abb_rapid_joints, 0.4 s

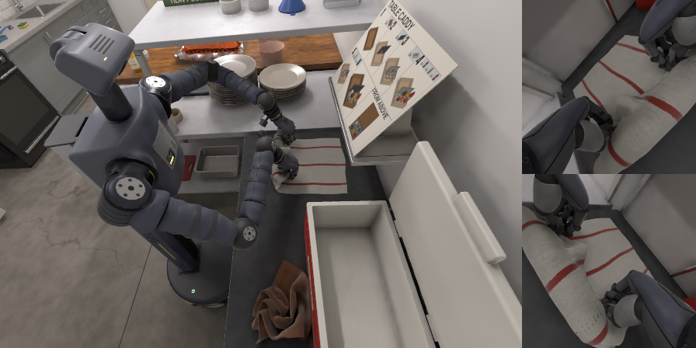R joints 49 9 -66 95 25 -89 56, 509 52 36, -13 -3 -99, 97 21 -13, 0, tips 15 44 122, 21 55 126, 4 53 126, -12 48 121, -28 51 109. L joints 65 57 -82 104 59 -55 31, 535 234 41, -12 5 -99, -92 38 13, 0, tips 15 -50 120, 21 -61 126, 4 -61 126, -13 -54 121, -27 -56 109. Torso joints 761. Base. Camera 407 -580 848, 0 62 -78, 99 -11 -9
T_ROB_R: MoveAbsJ [49.3,9.2,-66.0,94.8,24.9,-89.3,55.6], vmax, fine, tool0;
T_ROB_R: g_MoveTo 0.0;
T_ROB_R: Set_thumb [15.2,43.6,122.5];
T_ROB_R: Set_index [21.3,54.7,126.3];
T_ROB_R: Set_middle [3.9,53.1,125.7];
T_ROB_R: Set_ring [-12.3,48.0,121.4];
T_ROB_R: Set_little [-27.5,50.5,109.5];
T_ROB_L: MoveAbsJ [65.1,57.0,-81.9,104.4,58.8,-54.5,31.0], vmax, fine, tool0;
T_ROB_L: g_MoveTo 0.0;
T_ROB_L: Set_thumb [14.5,-50.0,119.8];
T_ROB_L: Set_index [20.9,-61.5,125.8];
T_ROB_L: Set_middle [3.8,-60.8,125.9];
T_ROB_L: Set_ring [-12.8,-53.9,121.3];
T_ROB_L: Set_little [-27.3,-55.8,109.2];
Set_torso [761.1];
Set_base [0.0,0.0,0.0];

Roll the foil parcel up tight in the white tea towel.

T_ROB_R: MoveAbsJ [49.1,8.9,-66.5,94.5,24.6,-89.4,55.8], vmax, fine, tool0;
T_ROB_R: g_MoveTo 10.7;
T_ROB_R: Set_thumb [15.0,31.2,125.1];
T_ROB_R: Set_index [20.7,59.6,125.2];
T_ROB_R: Set_middle [3.9,59.8,125.3];
T_ROB_R: Set_ring [-12.3,59.6,121.3];
T_ROB_R: Set_little [-27.3,61.1,109.5];
T_ROB_L: MoveAbsJ [64.3,57.2,-82.4,104.5,58.3,-54.1,31.2], vmax, fine, tool0;
T_ROB_L: g_MoveTo 10.5;
T_ROB_L: Set_thumb [15.7,-29.0,125.2];
T_ROB_L: Set_index [20.7,-57.5,124.9];
T_ROB_L: Set_middle [4.0,-57.0,124.6];
T_ROB_L: Set_ring [-12.8,-59.8,121.3];
T_ROB_L: Set_little [-27.3,-61.5,109.2];
